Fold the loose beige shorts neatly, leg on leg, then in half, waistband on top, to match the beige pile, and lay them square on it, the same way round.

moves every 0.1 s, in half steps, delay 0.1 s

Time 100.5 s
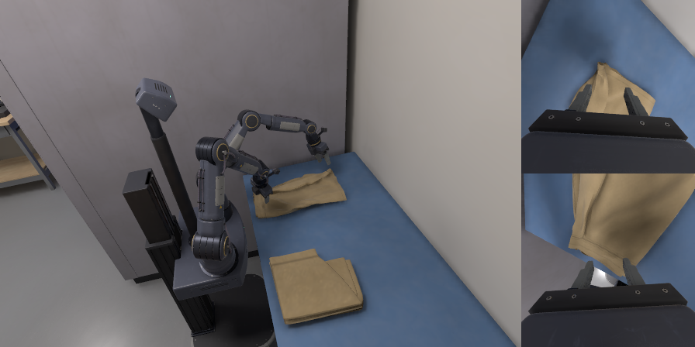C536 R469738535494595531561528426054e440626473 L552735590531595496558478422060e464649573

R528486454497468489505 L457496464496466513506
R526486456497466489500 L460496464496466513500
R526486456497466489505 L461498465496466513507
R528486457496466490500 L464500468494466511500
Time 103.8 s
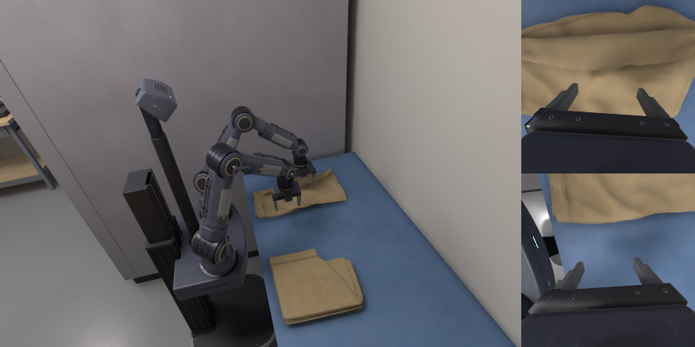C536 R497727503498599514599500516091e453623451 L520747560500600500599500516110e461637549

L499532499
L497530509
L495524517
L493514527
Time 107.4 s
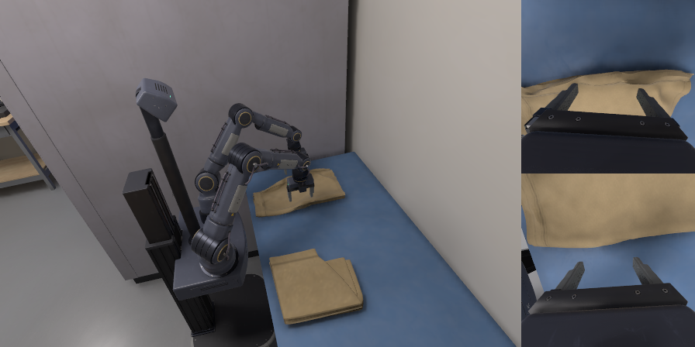C536 R515734524497599515599501516091e466635468 L515743589500600500599500516110e457638563

R546542550503500500500e537560550
R537540539
R526532525
R513518513
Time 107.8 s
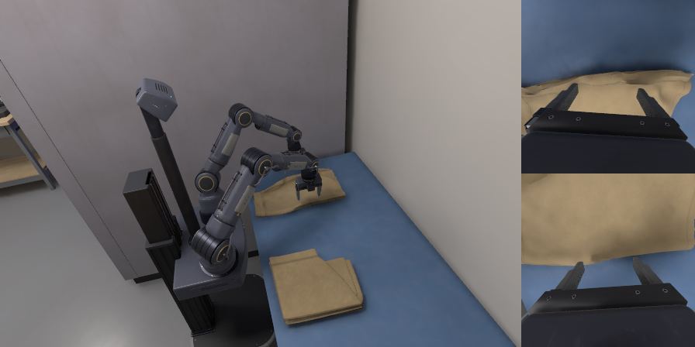C536 R524743534496599517599501516091e474647478 L515744590500600500599500516110e457638563

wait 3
L499498499
hold
hold
R499498496
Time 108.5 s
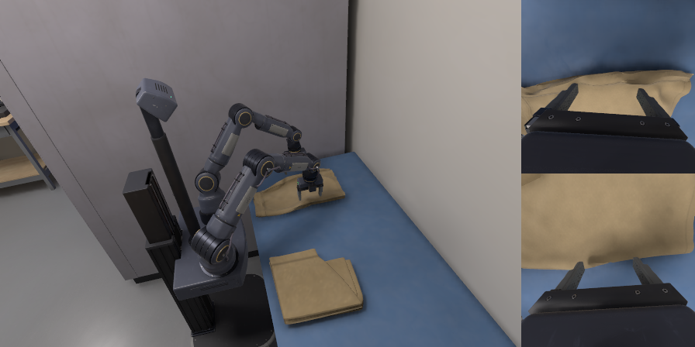C536 R526744536497598517599500516091e476649479 L515743590500600500599500516110e457638563

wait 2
R499498499
R499500499
R500506500499500499500
R499512501496500499500
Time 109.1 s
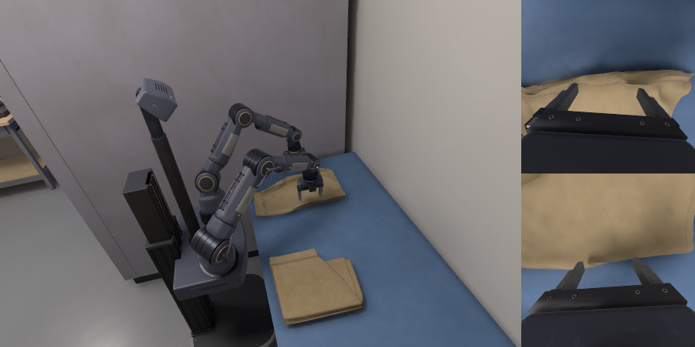C536 R526744535497598517599500516091e476649479 L515744590500600500599500516110e457638563

R499522504493500499500
R499528504491500497500
R500532503491500497500
R499530501493500499500
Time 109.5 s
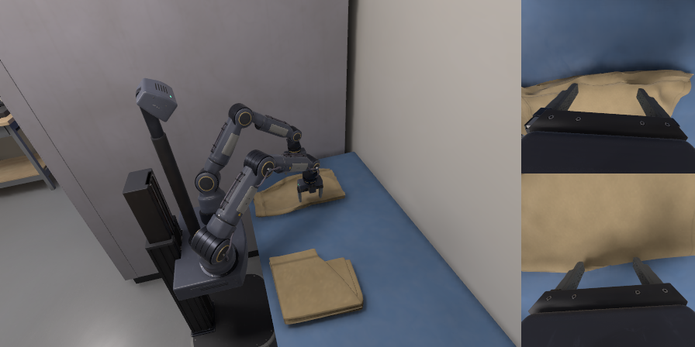C536 R526749536498599512599500516091e476652483 L515744590500600500599500516110e457638563

R499532499494500500500
R499532499497500500497
R499526499
R499518499
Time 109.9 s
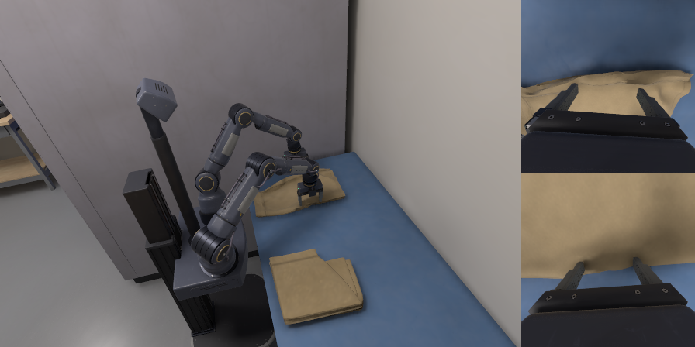C536 R526757537498600508599500516091e477658487 L515744590500600500599500516110e457638563

R499510499501500499496
hold
R499500499500500500503
hold
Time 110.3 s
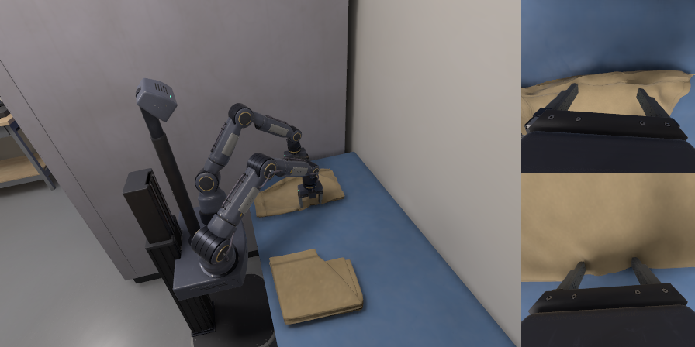C536 R526758537499600509599500516087e477658487 L515743590500600500599500516110e457638563

hold
hold
hold
hold
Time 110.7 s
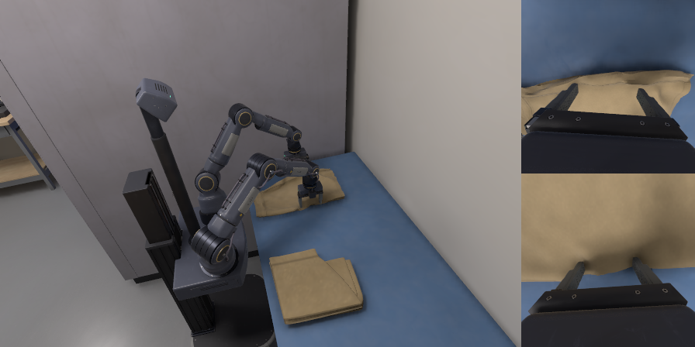C536 R526758537499600508599500516089e477658487 L515744590500600500599500516110e457638563

hold
R497500497500500500490
R497500497500500500490
R499500499500500500490
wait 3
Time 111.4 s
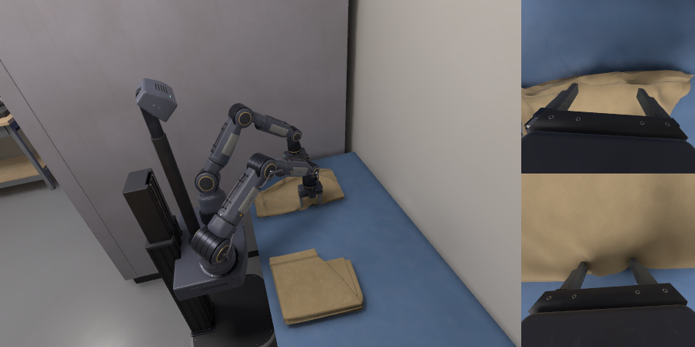C536 R526758537498600508599500516080e477659487 L515744590500600500599500516110e457638563

R497500497501500499493
hold
hold
hold
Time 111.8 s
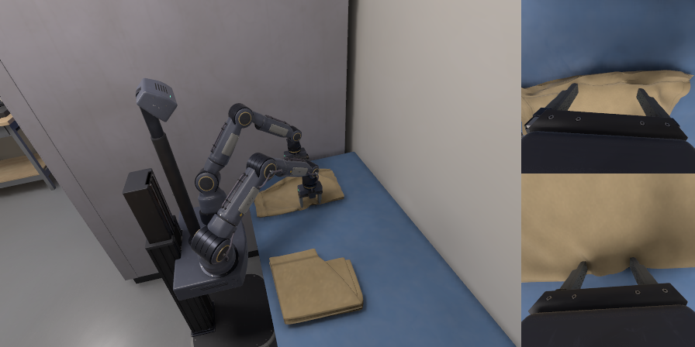C536 R526758537499600509599500516080e477658487 L515743590500600500599500516110e457638563

hold
hold
R499500499500500500490
R499500499500500500490
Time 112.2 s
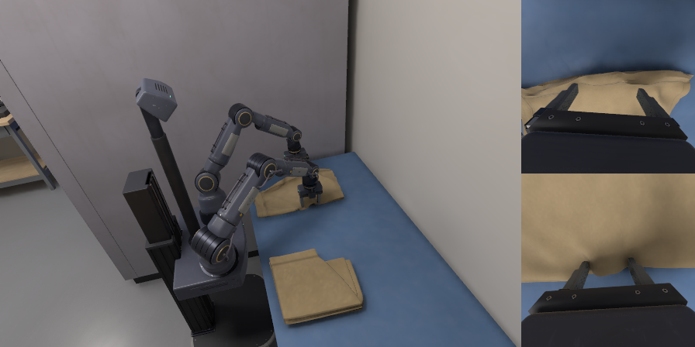C536 R526758537499600509599500516066e477658487 L515743590500600500599500516110e457638563

hold
R500500497
R500500497500500500493
hold
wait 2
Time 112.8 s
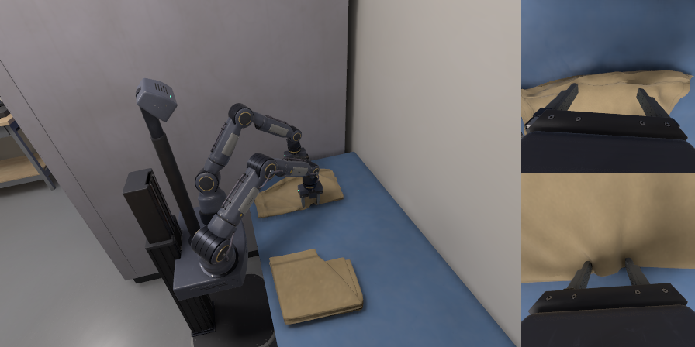C536 R526758537498600508599500516062e477658487 L515743590500600500599500516110e457638563

hold
hold
R499500499500498500490
R499500499500498500490
R497500497500500500503
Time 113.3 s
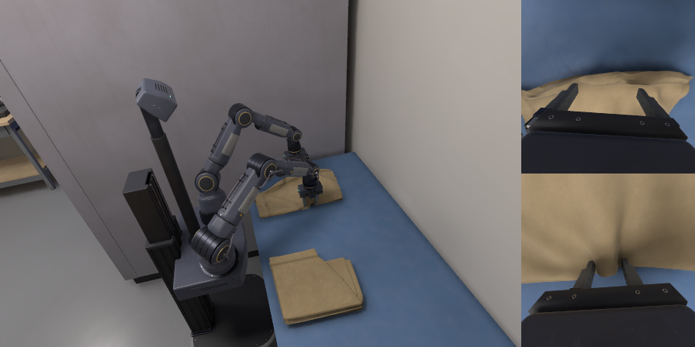C536 R526758537498600508599500516046e478659487 L515743590500600500599500516110e457638563

hold
R500500497501500499490
R500500497501500499490
R497500497500500500490
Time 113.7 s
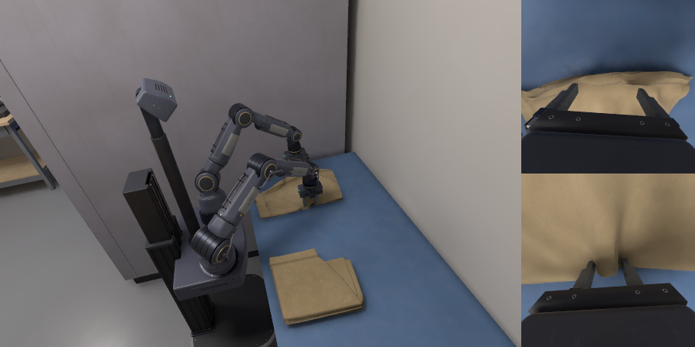C536 R526758537499600509599500516050e478658487 L515743590500600500599500516110e457638563

hold
R499500499500500500490
hold
hold
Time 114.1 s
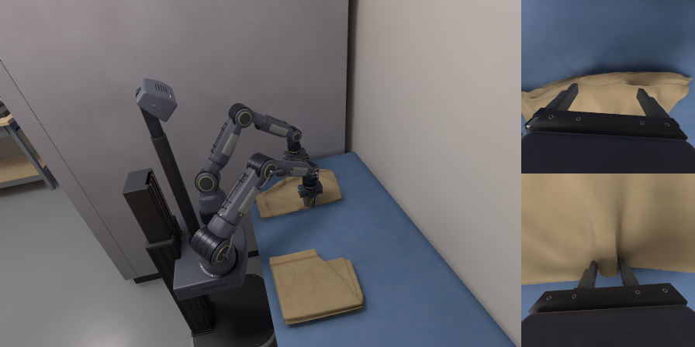C536 R526758537498600509599500516040e478658487 L515743590500600500599500516110e457638563

hold
hold
hold
R499500496500500500491
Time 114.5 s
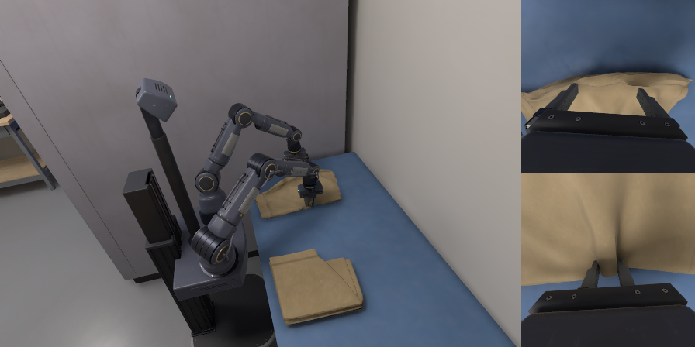C536 R526758537498600509599500516032e478658487 L515743590500600500599500516110e457638563

hold
hold
hold
R499500499500500500492
hold
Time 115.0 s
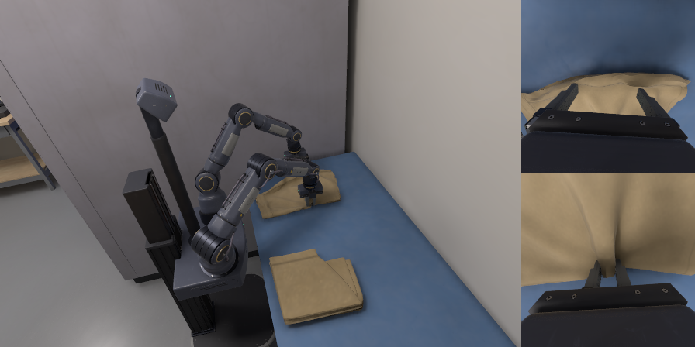C536 R526758537498600509599500516023e478658487 L515743590500600500599500516110e457638563

R497502497
hold
R497502497500500500491
hold
hold
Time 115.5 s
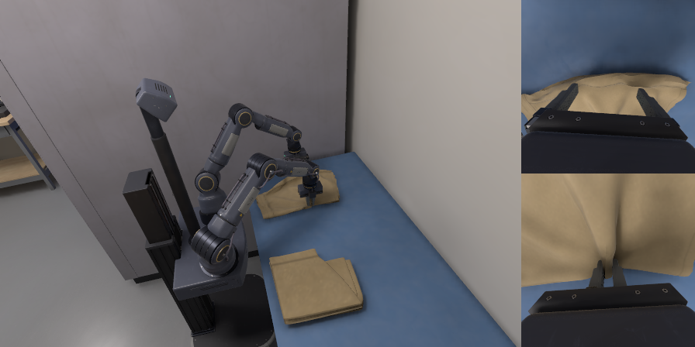C536 R526758537498600509599500516013e478658487 L515743590500600500599500516110e457638563

hold
R499504496499498499494
hold
R499504496500500500500
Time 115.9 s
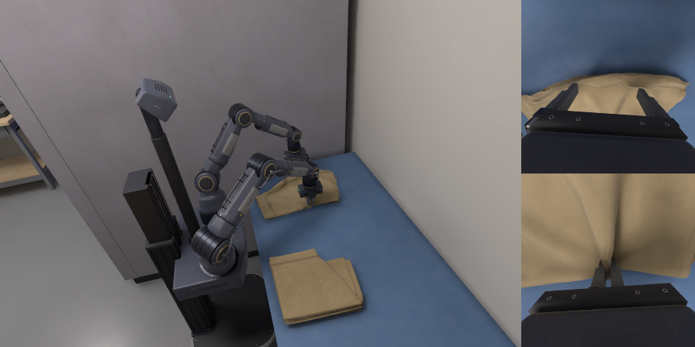C536 R526758537499600509599500516008e478658487 L515743590500600500599500516110e457638563

hold
hold
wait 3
R497494497
R499484499
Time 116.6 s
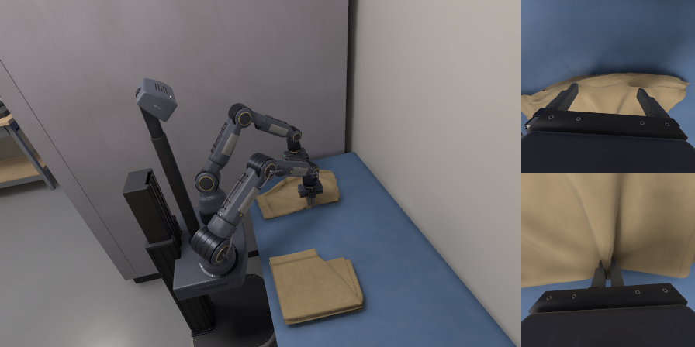C536 R526758537498600509599500516008e478658486 L515744590500600500599500516110e457638563

R497472500
R499460501
R497454503503500500500
R499454504507500501500
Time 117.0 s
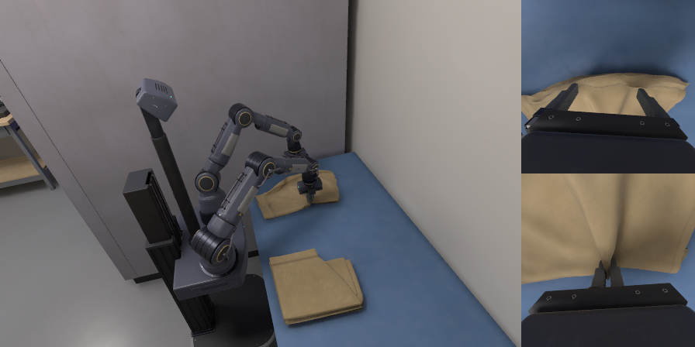C536 R526752538498600509599500516008e476656486 L515743590500600500599500516110e457638563

R497456506510500501500
R497454506510500501500
R496454507510500501500
R497456509509500503500e494484489
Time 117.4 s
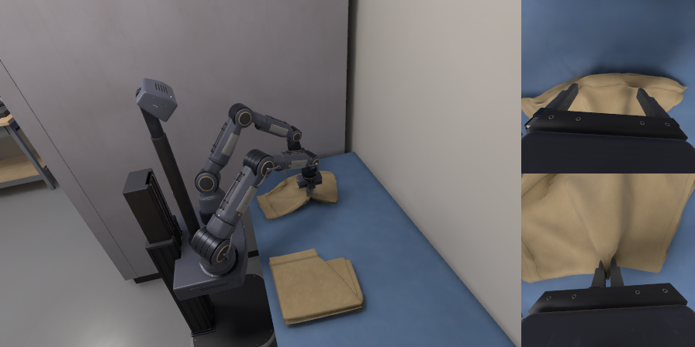C536 R525743539498599515599500516008e475651482 L515743590500600500599500516110e457638563

R497464506509500503500
R497474506
R499486501503500500500
hold
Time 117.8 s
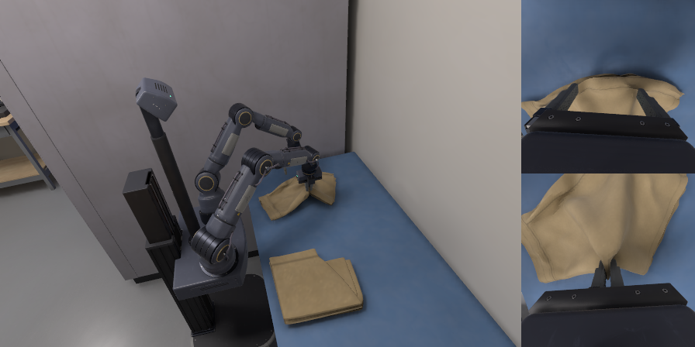C536 R525736541496598520599500516008e475648480 L515744590500600500599500516110e457638563

hold
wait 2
L507502496500496500500
L514510494500490500492
L521520493500486500500
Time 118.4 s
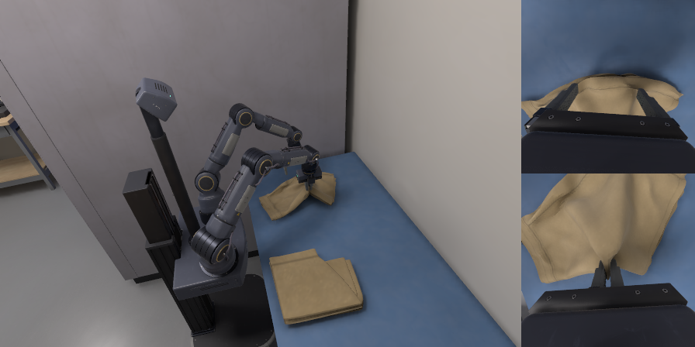C536 R525736541497598520599500516008e474648480 L516744589500600500598500518110e458638563

L525526491500484500490
L520530491500486500500
L513532493501488499500
R497496497 L506534494
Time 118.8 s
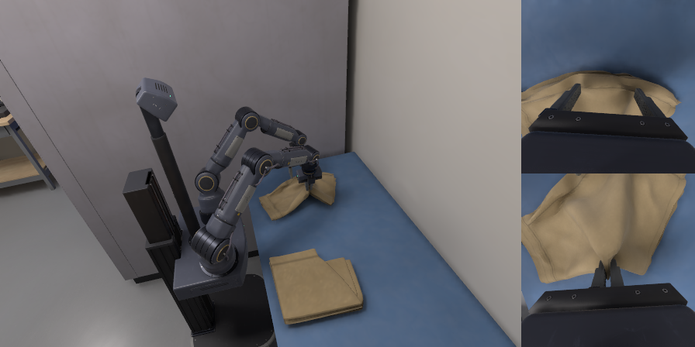C536 R525736541497598520599500516008e474648480 L520750588500600500596501528100e464643561

L503538494
L501532496500500500500
L500524497
L499512499
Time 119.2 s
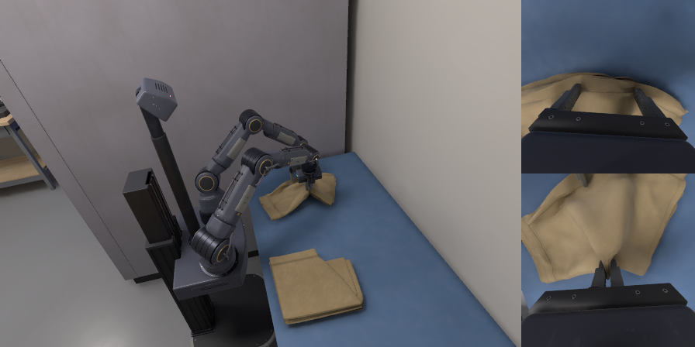C536 R525736541497598520599500516008e474648480 L521757587500600500595500530100e467647561

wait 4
L499500499
L499502499500500500490
L499502499500500500490
L497502497500500500490
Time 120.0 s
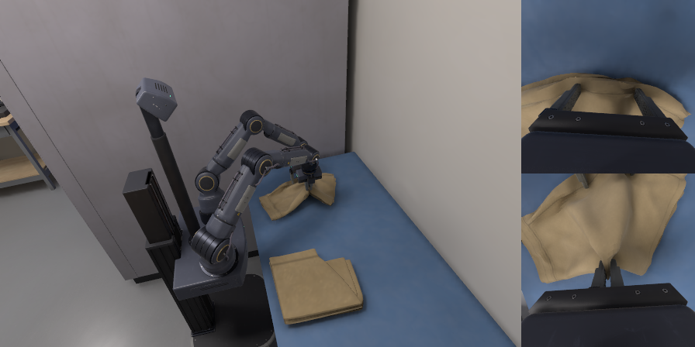C536 R525736541497598520599500516008e474648480 L521759587500600500595500530100e468648562

hold
hold
L499500499
L499500499501500501492
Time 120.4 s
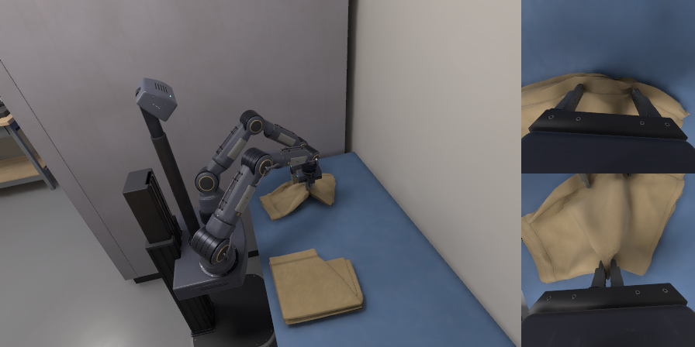C536 R525736541497598520599500516008e474648480 L521759587500600500595500530090e468648562

hold
hold
hold
L499500499500500500490
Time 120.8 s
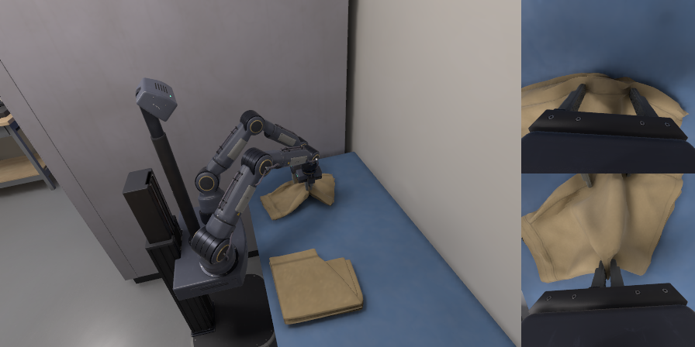C536 R525736541497598520599500516008e474648480 L521759587499600500595501530082e468648562

L499500499500500500490
L497500497500500500503
hold
hold
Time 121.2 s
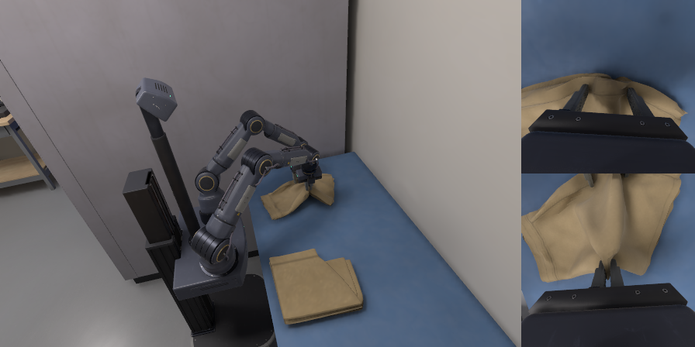C536 R525736541497598520599500516008e474648480 L521759587499600500595501530075e468648562

L499500499501500499490
hold
hold
hold
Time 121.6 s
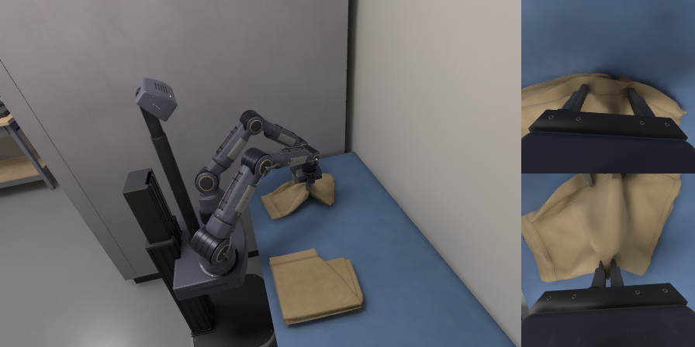C536 R525736541497598520599500516008e474648480 L521759587500600500595500530068e468648562

hold
hold
L499500499500500500490
L499500499500500500490
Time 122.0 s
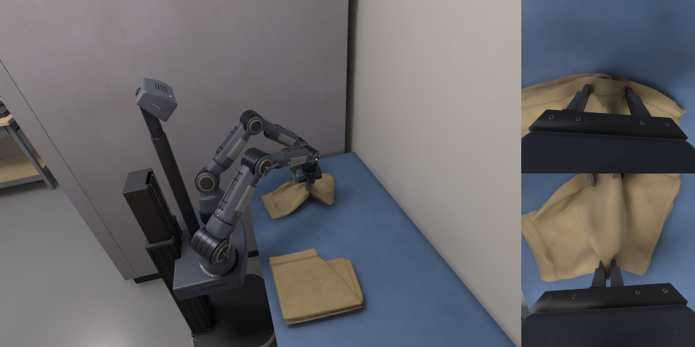C536 R525736541497598520599500516008e474648480 L521759587500600500595500530058e468648562

L499502499500500500503
hold
L499500499500500500490
L499500499500500500490
L500500497500500500490
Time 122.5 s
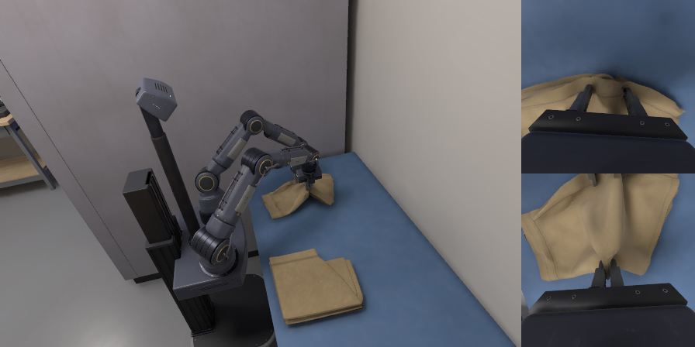C536 R525736541497598520599500516008e474648480 L521759587500600500595500530059e468648562

hold
hold
L497500497
L497500497500502500491
hold
